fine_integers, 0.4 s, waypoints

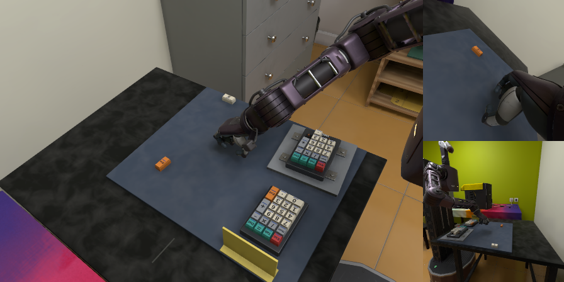R 446 -99 57, -1 1 -100, 100 -5 -1, 16, tips 14 19 90, 14 60 92, 5 37 62, -8 34 55, -18 33 50. Base. Camera 152 353 665, 43 -54 -72, -82 -56 -6
44560,-9886,5671,-22699,-21547,56,1635,1438,1947,9005,1383,6006,9162,475,3678,6228,-834,3414,5511,-1824,3289,5017,0,0,0

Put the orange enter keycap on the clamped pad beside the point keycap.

57358,-1444,3776,-23247,-21046,-42,1631,1434,1954,9004,1426,6048,9219,474,3680,6238,-836,3423,5504,-1806,3290,5029,3,2,0
